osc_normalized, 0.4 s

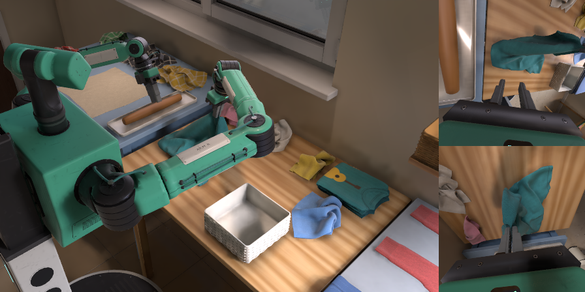R 659 41 213, 0 27 -96, -100 -1 0, 4. L 546 272 218, 0 -43 -90, 0 -90 43, 30. Base. Camera -235 -946 1114, 53 58 -62, 74 -68 0

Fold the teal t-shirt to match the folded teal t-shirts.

[-0.040, 0.088, 0.461, 0.106, 0.002, -0.001, 0.89, -0.432, 0.172, 0.138, 0.242, 0.001, -0.002, 0.45, 0.000, 0.000, 0.000]
